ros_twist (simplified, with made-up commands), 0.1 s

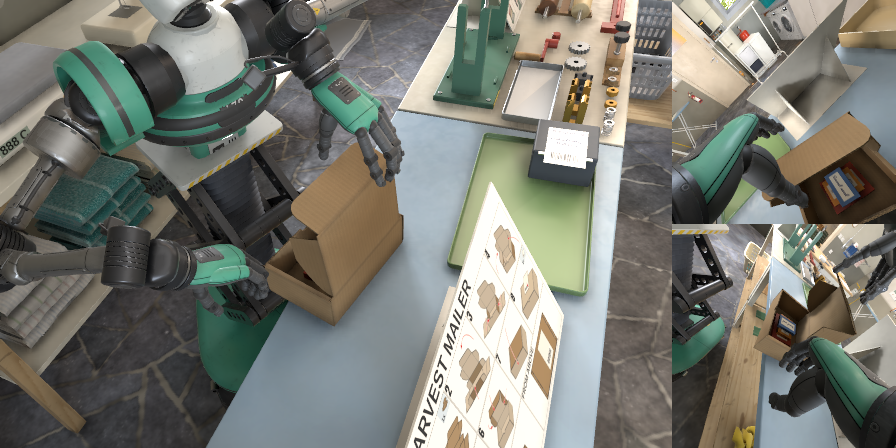R 434 -249 120, 6 1 -100, -1 100 1, 42, tips 15 18 125, 21 75 125, 4 75 125, -13 76 122, -27 78 109. L 466 -5 246, 5 -3 -100, -99 -15 -4, 96, tips 15 13 123, 21 -102 125, 4 -106 125, -13 -106 122, -28 -104 102. Base. Camera 938 -422 784, -54 42 -73, 68 72 -9

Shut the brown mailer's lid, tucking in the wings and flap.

right_twist: {linear: {x: -0.051, y: 0.162, z: -0.015}, angular: {x: -0.04, y: -0.32, z: 0.21}}
right_gripper: {position: 0.043}
right_thumb: {thumb_x: 0.000, thumb_y: 0.000, thumb_z: 0.000}
right_index: {index_x: 0.000, index_y: 0.000, index_z: 0.000}
right_middle: {middle_x: 0.000, middle_y: 0.000, middle_z: 0.000}
right_ring: {ring_x: 0.000, ring_y: 0.000, ring_z: 0.000}
right_little: {little_x: 0.000, little_y: 0.000, little_z: 0.000}
left_twist: {linear: {x: -0.035, y: 0.204, z: -0.030}, angular: {x: -0.50, y: -0.02, z: 0.00}}
left_gripper: {position: 0.096}
left_thumb: {thumb_x: 0.000, thumb_y: 0.000, thumb_z: 0.000}
left_index: {index_x: 0.000, index_y: 0.000, index_z: 0.000}
left_middle: {middle_x: 0.000, middle_y: 0.000, middle_z: 0.000}
left_ring: {ring_x: 0.000, ring_y: 0.000, ring_z: 0.000}
left_little: {little_x: 0.000, little_y: 0.000, little_z: 0.000}
cmd_vel: {linear: {x: 0.000, y: 0.000}, angular: {z: 0.00}}
